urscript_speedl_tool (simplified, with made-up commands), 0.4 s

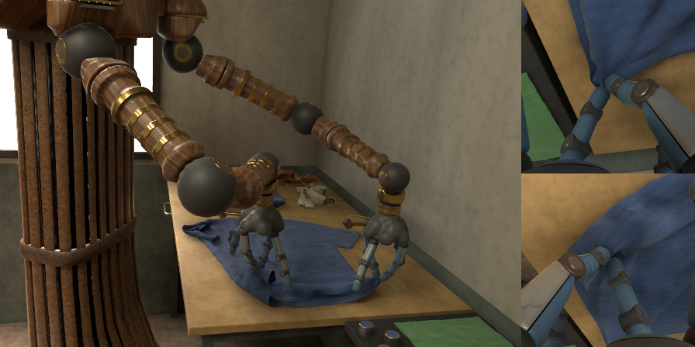R 32 600 1247, 0 100 0, 75 0 66, 0, tips 0 -10 182, 115 0 177, 0 8 183, -122 0 175. L 377 608 1254, 0 100 0, -72 0 69, 0, tips 0 9 181, 116 0 177, 0 -10 180, -125 0 174. Base. Camera 1484, 2 26 97, 100 -7 0

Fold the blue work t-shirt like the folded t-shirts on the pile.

right: speedl(in_tool([0.005, -0.011, 0.000, 0.00, 0.00, 0.00]), a=5)
right: rq_move(255)
right: set_thumb([0.000, 0.000, 0.000])
right: set_index([0.000, 0.000, 0.000])
right: set_middle([0.000, 0.000, 0.000])
right: set_ring([0.000, 0.000, 0.000])
left: speedl(in_tool([-0.012, -0.004, -0.001, 0.00, 0.00, 0.00]), a=5)
left: rq_move(255)
left: set_thumb([0.000, 0.000, 0.000])
left: set_index([0.000, 0.000, 0.000])
left: set_middle([0.000, 0.000, 0.000])
left: set_ring([0.000, 0.000, 0.000])
set_base([0.000, 0.000, 0.000])
